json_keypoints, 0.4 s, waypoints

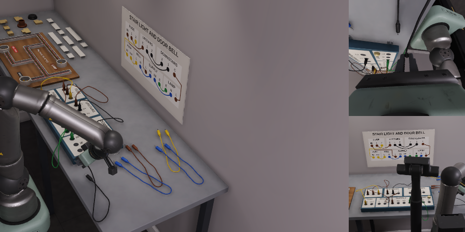R 269 -88 98, -25 60 -76, -93 -38 0, 11. Base. Camera -151 -1177 1168, 49 64 -59, 83 -55 9
{"arm": {"points": [298.6, -160.0, 189.1, 283.5, -81.9, 97.9, 254.7, -93.8, 97.8]}, "base": [0.0, 0.0, 0.000]}

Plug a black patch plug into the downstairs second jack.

{"arm": {"points": [330.0, -76.2, 247.2, 305.1, -30.9, 138.4, 289.7, -43.9, 138.4]}, "base": [0.0, -0.1, 0.000]}
